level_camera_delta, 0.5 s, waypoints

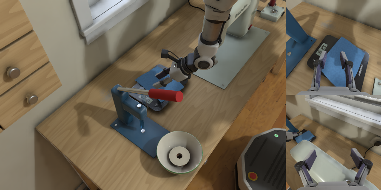R 296 509 976, -82 57 7, 6 -3 100, 96. L 6 735 656, -72 68 17, 23 1 97, 41. Camera 818, -6 78 62, 100 8 0

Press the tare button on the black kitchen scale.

R500500500500500500500 L505502424503494508497
